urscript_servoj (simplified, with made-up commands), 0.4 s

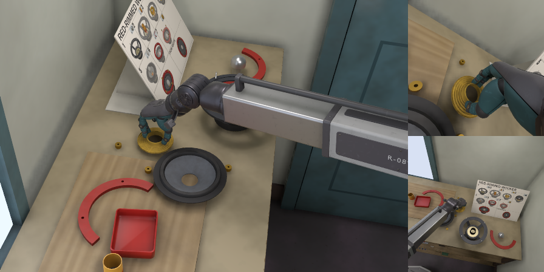R joints 11 78 228 1 -42 -2, 840 -130 34, -1 0 -100, 99 -16 -1, 42, tips 15 16 122, 24 73 123, 7 74 123, -8 28 65, -17 31 57. Torso joints 703. Base. Camera 383 818 1059, 23 -68 -70, -92 -37 7
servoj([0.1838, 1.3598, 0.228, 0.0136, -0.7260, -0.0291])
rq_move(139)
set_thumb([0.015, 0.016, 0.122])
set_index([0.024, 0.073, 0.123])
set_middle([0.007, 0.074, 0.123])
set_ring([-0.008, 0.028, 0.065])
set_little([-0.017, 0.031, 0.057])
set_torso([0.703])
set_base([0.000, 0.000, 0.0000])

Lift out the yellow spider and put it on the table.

servoj([0.1837, 1.3401, 0.231, 0.0132, -0.7045, -0.0288])
rq_move(180)
set_thumb([0.015, 0.019, 0.121])
set_index([0.024, 0.072, 0.122])
set_middle([0.007, 0.073, 0.122])
set_little([-0.016, 0.030, 0.058])
set_base([0.000, 0.000, -0.0001])
